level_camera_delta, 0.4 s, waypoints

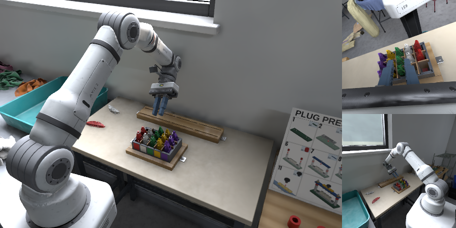R -52 542 798, -24 57 -79, -82 32 48, 21. Base. Camera 688, 0 57 82, 100 0 0

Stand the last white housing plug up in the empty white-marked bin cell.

R433507568517533447519 B500500500
